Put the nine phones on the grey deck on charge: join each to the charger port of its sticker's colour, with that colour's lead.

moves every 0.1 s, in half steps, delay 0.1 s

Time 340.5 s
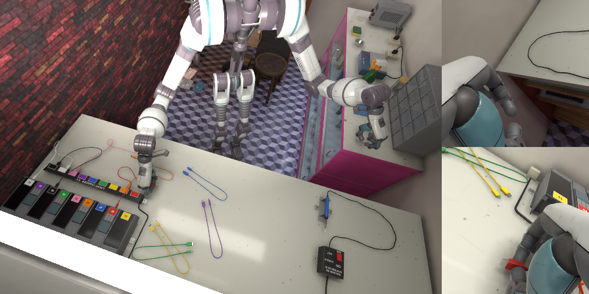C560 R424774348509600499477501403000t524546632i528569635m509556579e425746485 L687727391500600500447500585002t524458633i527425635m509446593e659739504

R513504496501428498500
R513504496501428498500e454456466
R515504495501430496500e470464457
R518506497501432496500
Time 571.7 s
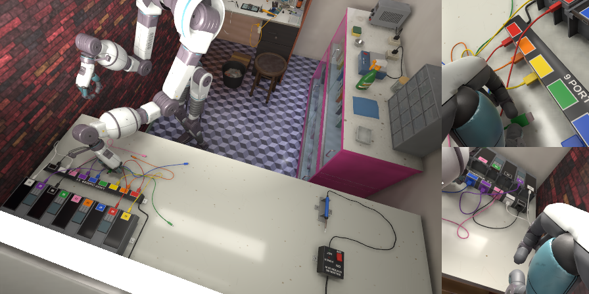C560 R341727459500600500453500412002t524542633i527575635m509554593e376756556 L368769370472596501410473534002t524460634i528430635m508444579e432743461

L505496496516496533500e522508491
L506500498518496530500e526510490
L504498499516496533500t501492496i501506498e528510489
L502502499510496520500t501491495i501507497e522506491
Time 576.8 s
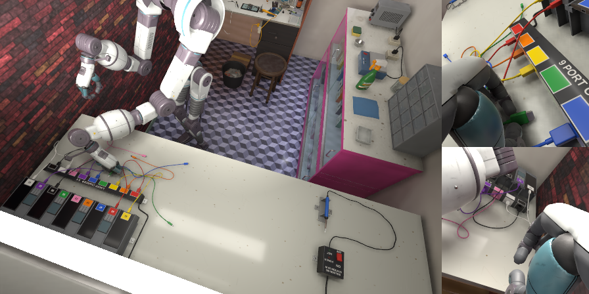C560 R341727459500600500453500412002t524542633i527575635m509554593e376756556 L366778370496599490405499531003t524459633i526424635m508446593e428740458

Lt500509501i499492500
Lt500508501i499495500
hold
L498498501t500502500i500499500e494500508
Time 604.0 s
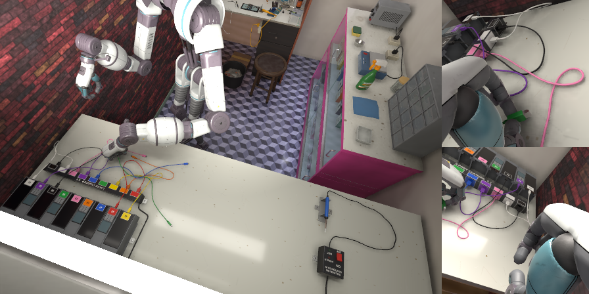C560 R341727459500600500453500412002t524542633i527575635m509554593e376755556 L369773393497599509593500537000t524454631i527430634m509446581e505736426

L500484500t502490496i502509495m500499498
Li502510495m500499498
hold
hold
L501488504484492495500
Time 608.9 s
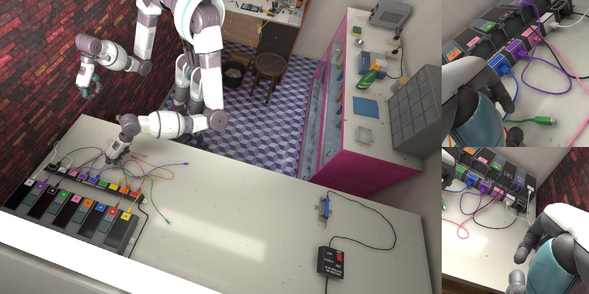C560 R341727459500600500453500412002t524542633i527575635m509554593e376756556 L376768387493599507564499577012t525465633i526419635m509446593e502746439

hold
hold
hold
L502498501
hold
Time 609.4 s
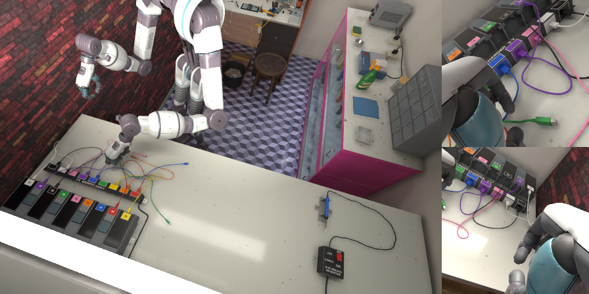C560 R341727459500600500453500412002t524542633i527575635m509554593e376756556 L376768386493600507564499577012t525465633i526419635m509446593e502746439

L500500500
hold
hold
L491506505500512500500t499497500i500503500
L482512510500526500500t500499500i500501500
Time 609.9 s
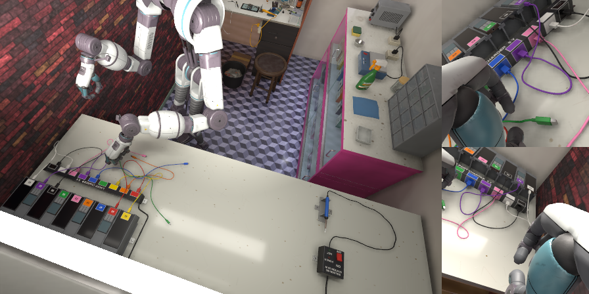C560 R341727459500600500453500412002t524542633i527575635m509554593e376756556 L376768387493600507565499576012t525465633i526419635m509446593e502746439

L479516513500536500500t500495498i501504498m500500498
L479518513501542502500t500499500i500502500m500499500
L482520510502542501500t500499500i500502500
L486522509502538501500t501496499i501505499m500500497
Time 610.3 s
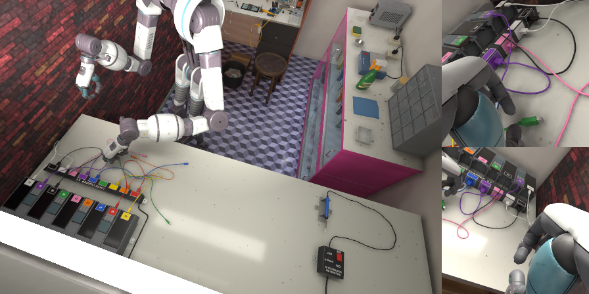C560 R341727459500600500453500412002t524542633i527575635m509554593e376756556 L371772389495600508583499556007t524461633i526422634m509446592e503742434

L488526508501524502500t500500501i500500501m500500501
L492528507500510500500t500498500i500502500m500501500
L495522506t499502501i499497501m500500502
L498514501t499500500i500501500
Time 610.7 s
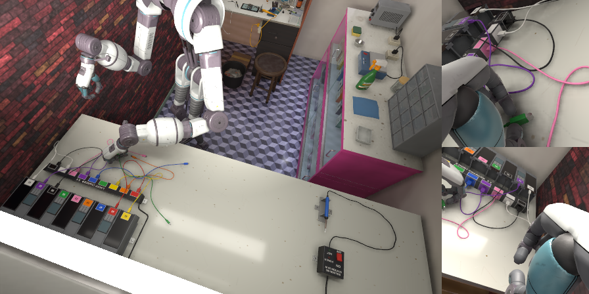C560 R341727459500600500453500412002t524542633i527575635m509554593e376756556 L369777391497600509590499543004t525460633i527424635m509446592e502740431

Lt500496500i501504501
Li500504501
Li500504501
Lt500497500i500504500
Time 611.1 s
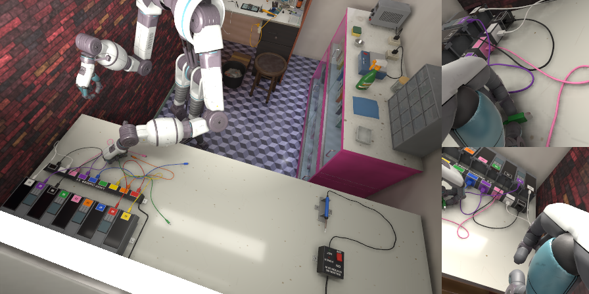C560 R341727459500600500453500412002t524542633i527575635m509554593e376755556 L369778391496600509590500543000t524457633i527427635m509446593e502740432

Lt500497500i501504500
Lt500497500i501504500
Lt500498499i500502499m500500499
Lt501494497i501506497m500500496
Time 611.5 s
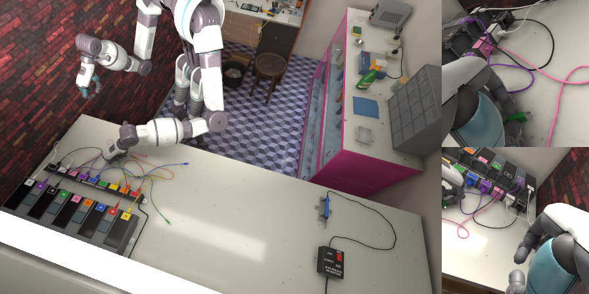C560 R341727459500600500453500412002t524542633i527575635m509554593e376756556 L369778391496599509590500543000t524455633i528430635m509446593e502741432

Lt501491495i501509495
Li502509495m500500496
L502502499t501490496i502510496m500500496
L502498499m500500496
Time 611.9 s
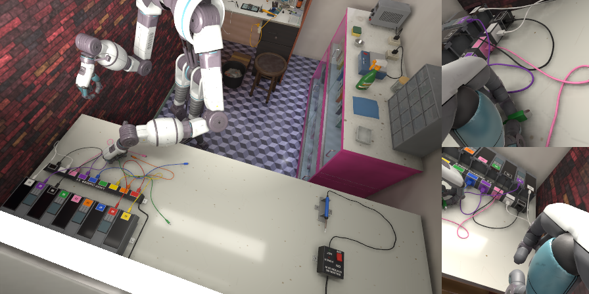C560 R341727459500600500453500412002t524542633i527575635m509554593e376756556 L369778391496599509590500543000t525454632i528430634m509445588e502741432

L501492502m500500496
L501486502t500492496m500500496
L500480500t500495497i500506497m500500496
L501480502501502502500t500496498i500504498m500500496
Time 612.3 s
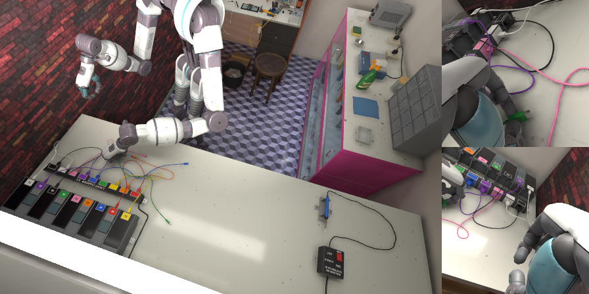C560 R341727459500600500453500412002t524542633i527575635m509554593e376756555 L369776391496600509590499543000t525454633i528431635m509445582e502740431

L502488520501510502500m500499497
L504496541499520504500
L502500556499532509500
L504500561500542513500i501505497
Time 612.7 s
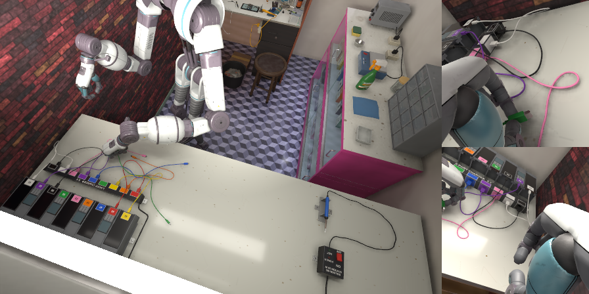C560 R341727459500600500453500412002t524542633i527575635m509554593e376756556 L369773396494599509594502533000t524454633i527431635m509444579e504739431

L505500563500544515500t501494498i501506497
L506500561502542512500t501493497i502507496
L505500551503532510500t501492496i502508496
L503502539502520508500t501491496i502509495
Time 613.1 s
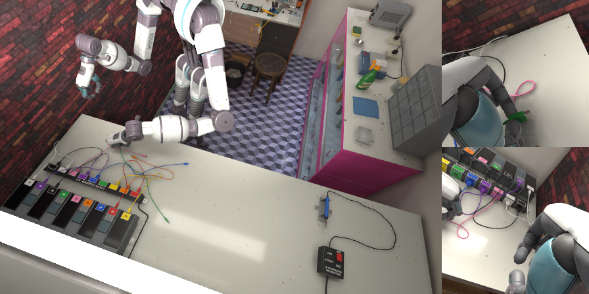C560 R341727459500600500453500412002t524542633i527575635m509554593e376756556 L370773409489599510599511503000t525454633i528431635m509444579e511737429

L503506522502516508500t501489495i501510494
L505508509505518509500t501493497i501507496m500500499
L504510501506524513500t501494497i501506497
L506512498505530515500t501496498i501505498
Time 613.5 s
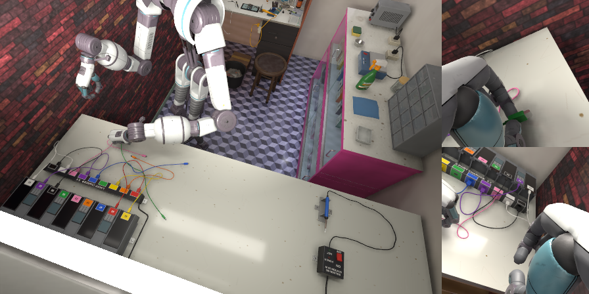C560 R341727459500600500453500412002t524542633i527575635m509554593e376756556 L371774414483598514598518490000t525454633i528431635m509444578e513736429

L504512501505526515500t500494498i500506497
L502510501506520513500t501493497i501507496
Lt501492496i502508495
L500500500501504502500
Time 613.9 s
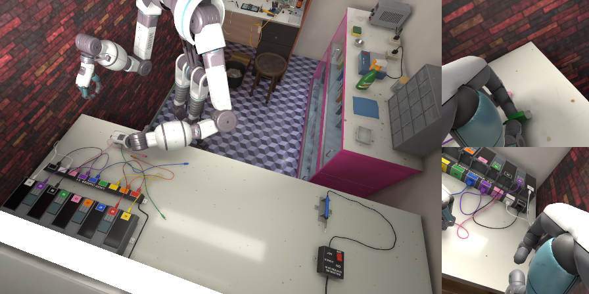C560 R341727459500600500453500412002t524542633i527575635m509554593e376756556 L371776414476595521592529474000t525454633i527431635m509444578e514735428

Lt501491496i502509495
Lt500495498i500506497
Lt500496498i500504498
hold
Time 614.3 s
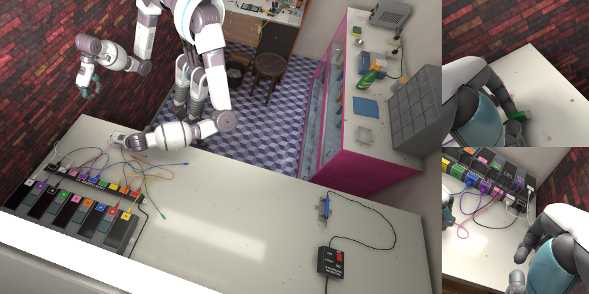C560 R341727459500600500453500412002t524542633i527575635m509554593e376756556 L371776414476595521592529473000t525454633i527431635m509444578e513735428

L501502502
hold
hold
Li501505497
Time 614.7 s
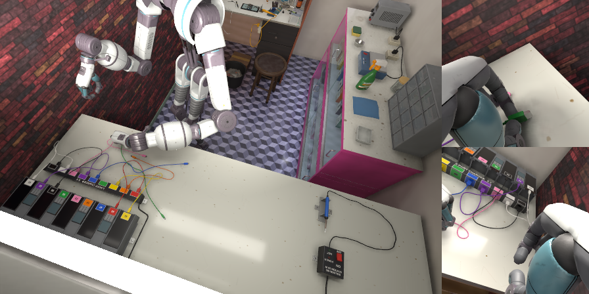C560 R341727459500600500453500412002t524542633i527575635m509554593e376756556 L371776415477595521592529473000t524454633i527431635m509444578e513735428

hold
Lt501494498i501506497
Lt501496498i501504498
L500502500t500499500i500501500
Lt500501500i500499500
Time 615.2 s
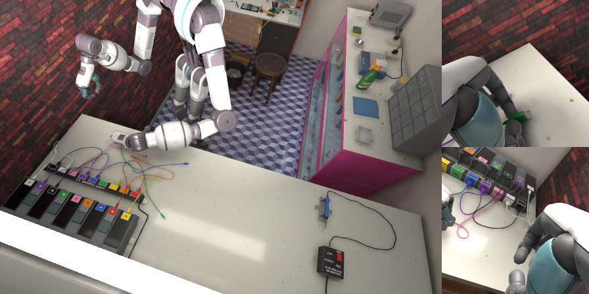C560 R341727459500600500453500412002t524542633i527575635m509554593e376756556 L371776415477595521592528473000t525454633i527431635m509444578e513735428

hold
Lt500502500
Lt500502500i500499499
Lt500505500i499496499
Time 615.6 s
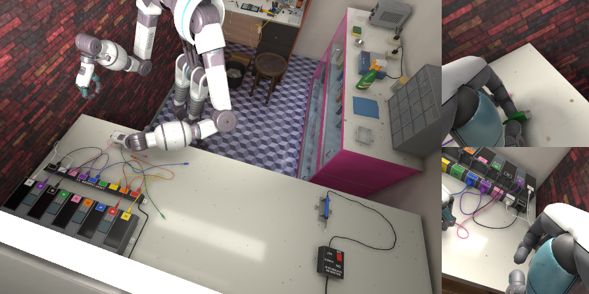C560 R341727459500600500453500412002t524542633i527575635m509554593e376756556 L371776415477595521592528473000t524455632i527429635m509444578e513735428

Lt500510501i499491500m500501505
Lt500516502i499489500m500502509
L502504499t500516503i499493500m500502509
Lt500514501m500500508
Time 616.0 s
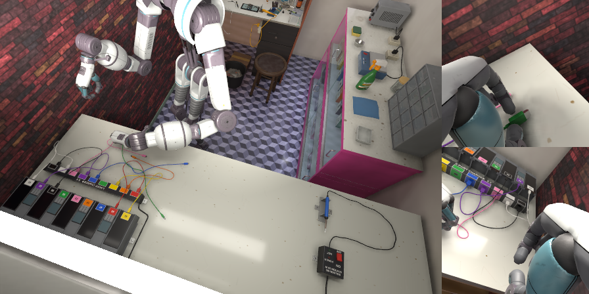C560 R341727459500600500453500412002t524542633i527575635m509554593e376755556 L371775415477595521592528473011t525464633i526419635m509446585e513735428

Lm500499506
L501504498502500499500t499503500i500502500m500499505
L503490495501498498500t499500501
L501476491498496492500t499499501
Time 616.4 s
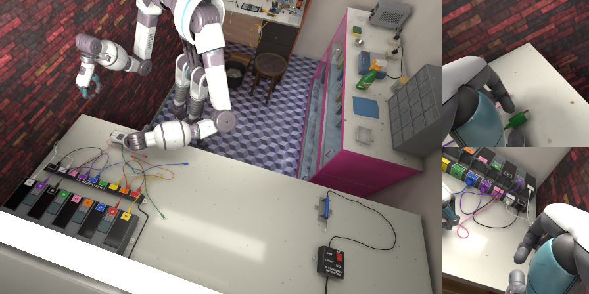C560 R341727460500600500453500412002t524542633i527575635m509554593e376756556 L371775415479596521593526473017t525470633i526418635m509446593e513735427

L497466484492490480500t500496500
L494470481488484468500t500495500
L495480476488484468500t500498499i500502500m500500499
L497488478490488476500t500501500i500500501
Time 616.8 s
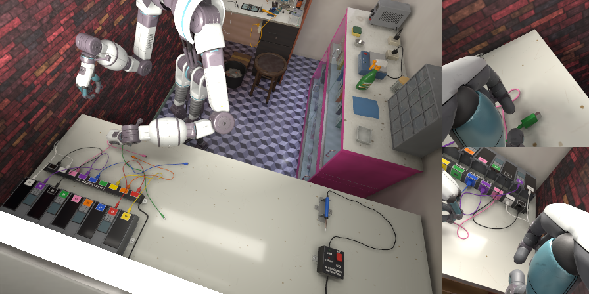C560 R341727459500600500453500412002t524542633i527575635m509554593e376755555 L372769411494599513598508480013t524466633i526419635m509446593e510730421

L500494485496494487500t501500500
L501498496t500496499i500503499m500500499
Lt500498500i500499500m500500501
Li500499500
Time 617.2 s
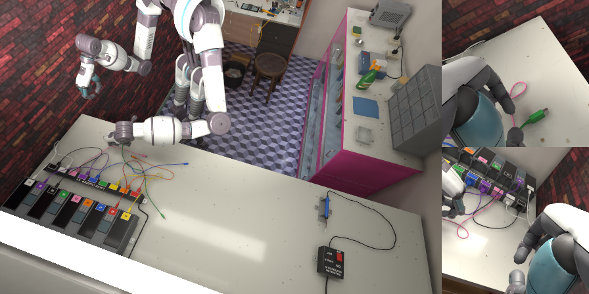C560 R341727459500600500453500412002t524542633i527575635m509554593e376756556 L372768408502599511599499484011t524464633i526421635m509446592e505728418

Lt500499501i500502501
Lt500496500i501505500
hold
Lt500499500i500501500
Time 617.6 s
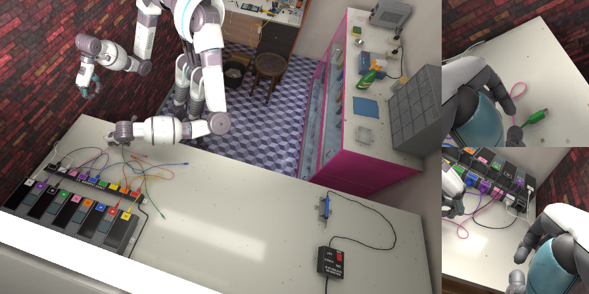C560 R341727459500600500453500412002t524542633i527575635m509554593e376756556 L372768408502599510599499484007t524462633i527424635m509446593e505728418

Lt500498499i500503499m500500499
Lt500501500i499500500
Li500501500
Lt500499500i500498500
L499502502499498498500t500498500i500499500m500500501
L497506509498492494500
L493512517497486490500
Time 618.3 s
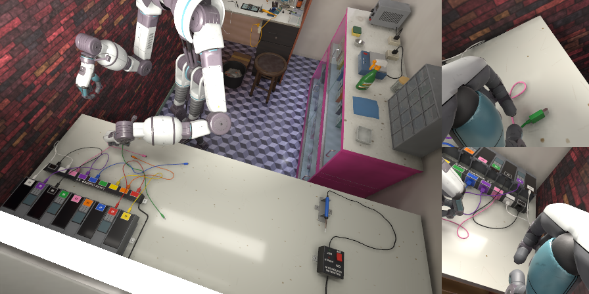C560 R341727459500600500453500412002t524542633i527575635m509554593e376756556 L372768408503599510599499484005t524460633i527424635m509446593e505728418

L492514521496480489500
L490514522498476486500
L492514521498480486500
L493516519499486490500
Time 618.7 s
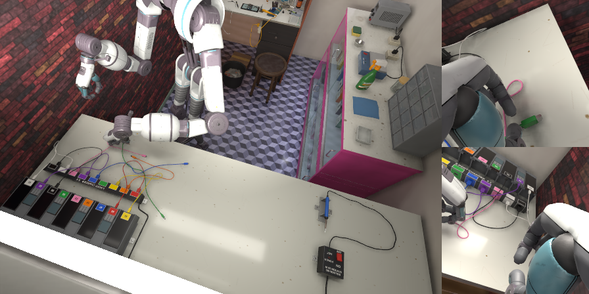C560 R341727459500600500453500412002t524542633i527575635m509554593e376756556 L370771412510599510600490498004t524459633i527424635m509446593e502731420

L497520509498492494500
L499520502
L496514499
L494512500
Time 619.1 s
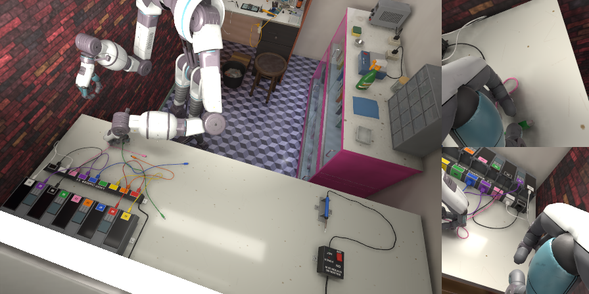C560 R341727459500600500453500412002t524542633i527575635m509554593e376755556 L370774415514599509599485505004t525459632i527424635m509446593e499732421

L490510501t500500502
L488510502
L490510501t500501503
L490512501t500501504
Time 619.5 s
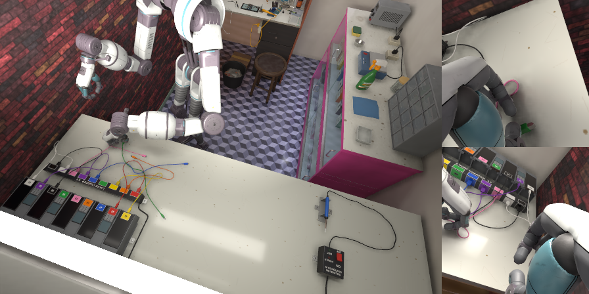C560 R342727460500600500453500412002t524542633i527575635m509554593e376756556 L368774415514599509599485505003t524458631i527424635m509446593e497733421

L492514500t500502504
L492518500
L494520500t500503504
L498522499
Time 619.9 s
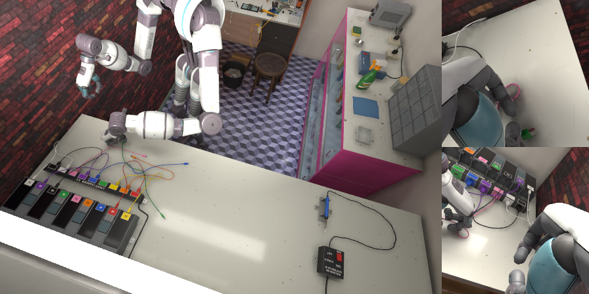C560 R342727460500600500453500412002t524542633i527575635m509554593e376756556 L365774415514599509599485505002t524457632i527424635m509446593e495733422

Lt499506505
L504518499501500502500
Lt499507505
Lt499508505
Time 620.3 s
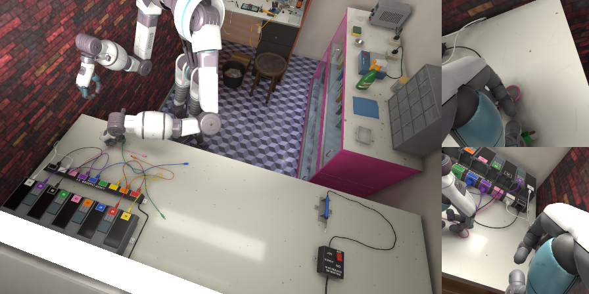C560 R341727460500600500453500412002t524542633i527575635m509554593e376756556 L364775415515598509599485505000t525456632i527424635m509446593e494733422

L506514500t499509506
L506504500
L506492498t499510506
L506484498t499509504
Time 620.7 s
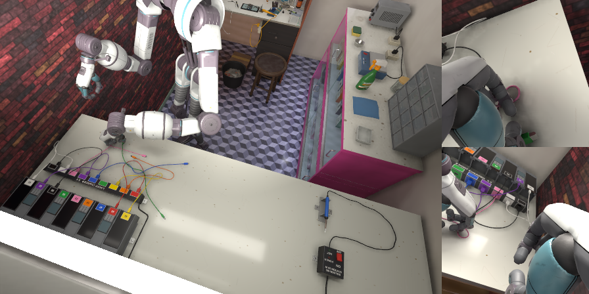C560 R341727460500600500453500412002t524542633i527575635m509554593e376756556 L364775415515598509599485505002t524458634i527424635m509446593e494733421

L503476497499500504500
L501478496501500510500t500497497
L502484493503500516500t501494496
L503488489501500518500t501494496
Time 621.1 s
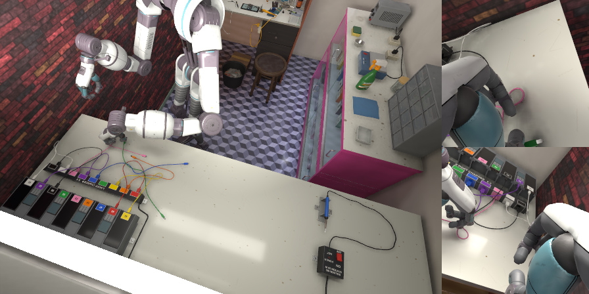C560 R341727459500600500453500412002t524542633i527575635m509554593e376755555 L365770414511599509599488505010t523465637i527424635m509446593e496732421

L505490488501500516500
L502494493501500510500
Lt500499500
hold
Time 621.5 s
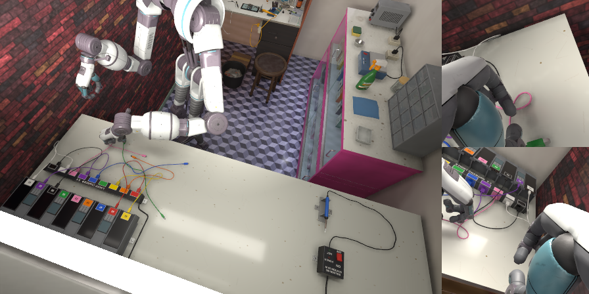C560 R341727459500600500453500412002t524542633i527575635m509554593e376755555 L365768412500599510600499506004t524460633i527424635m509446593e502733422

hold
hold
L518512505500502508500e532508515
L534520508501504516500e563510527
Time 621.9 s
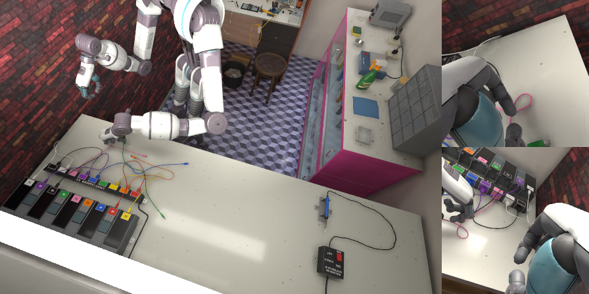C560 R341727459500600500453500412002t524542633i527575635m509554593e376755555 L365768412500599510600499506004t524459633i527424635m509446593e502733422

L542524508501502518500
L535518506501502516500
L521524506501502510500
L507526502501500504500
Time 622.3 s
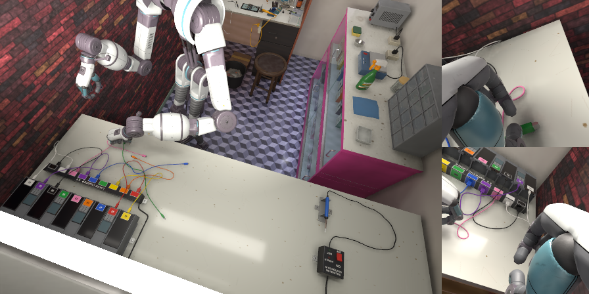C560 R342727459500600500453500412002t524542633i527575635m509554593e376755556 L372772414488599511599512504004t524459633i527424635m509446593e515734427

L502518499
L506506498
L510502499
L513502500
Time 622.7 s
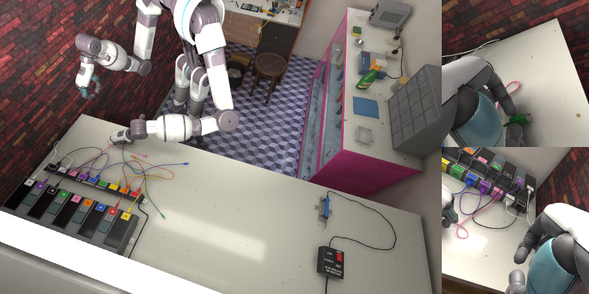C560 R341727459500600500453500412002t524542633i527575635m509554593e376755556 L373775414486598511599513504004t524459633i527424635m509446593e517734429

L513504500
L510502499
L508504500
L508506500
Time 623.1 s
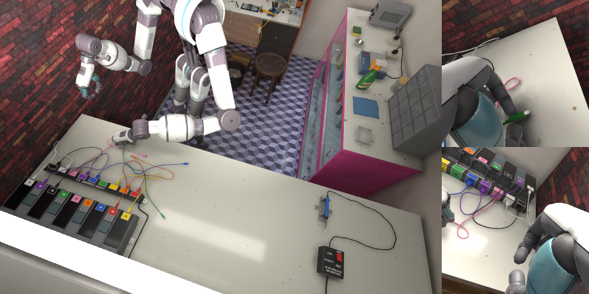C560 R341727459500600500453500412002t524542633i527575635m509554593e376755556 L375775414486598511599513504004t524459633i527424635m509446593e520734429

L506508500
L504508501
L502508499
hold
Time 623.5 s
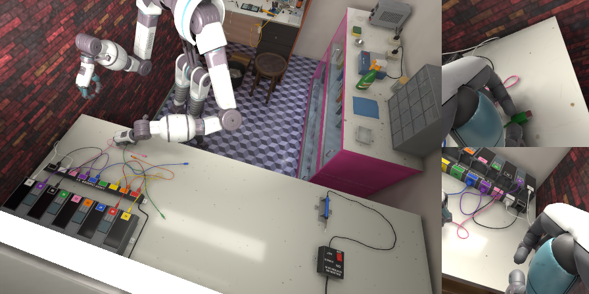C560 R341727459500600500453500412002t524542633i527575635m509554593e376755556 L377776414486598511599513504003t524459633i527425634m509446593e521733429

Li499499502
hold
Lt500499500i500500502
L500508500500496500500t500499499i500500501m500500499
L500508500500492500500t500495498i500503499m500500497
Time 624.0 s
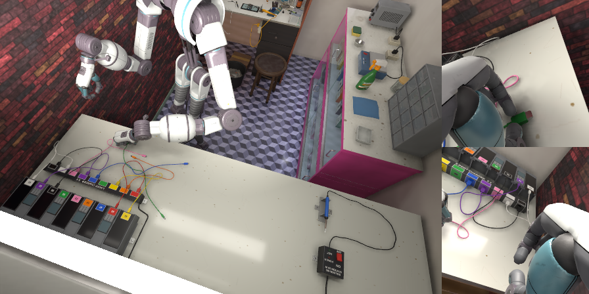C560 R341727459500600500453500412002t524542633i527575635m509554593e376755556 L376776414486598511599514505002t524458633i527426634m509446593e521734429

L500508500499492498500t501491496i501507497m500501496
L500506500t501491496i501508497m500501496
Lt501494498i501504500m500500496
Lt501498500i500500502m500500496
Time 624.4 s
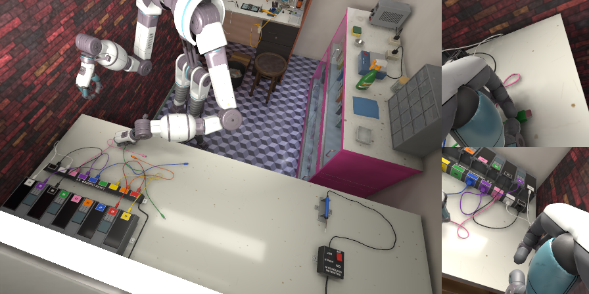C560 R341727459500600500453500412002t524542633i527575635m509554593e376755556 L377777414486598511599513508000t525451630i528433631m509446588e521734430

Lt500500501i499498503m500500496
Lt500500501m500500496
Lt499503501i499496503m500500496
Lt499506502i498493504m499499508
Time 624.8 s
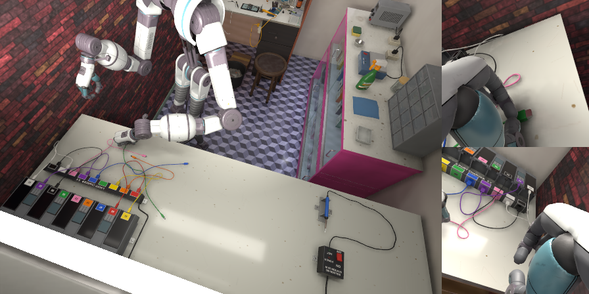C560 R341727459500600500453500412002t524542633i527575635m509554593e376755556 L377776414486598511599513508000t525451631i528433632m509446583e521734430

Li498492504m500500508
Li498491504
Li498492504m500500503
Li498493504
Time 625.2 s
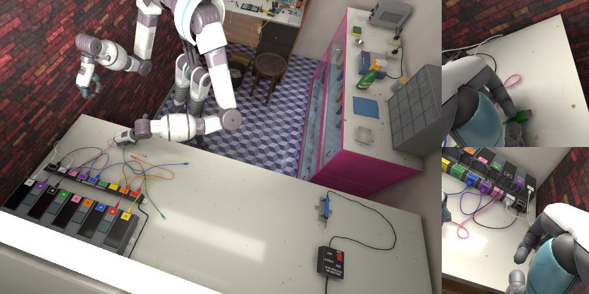C560 R342727459500600500453500412002t524542633i527575635m509554593e376755556 L377776414486598511599513508000t524457633i527427634m509446591e521734430

Li498494504
Li499495504
Li499496504
Li499496504
hold
Li499497504
hold
Li499497504
hold
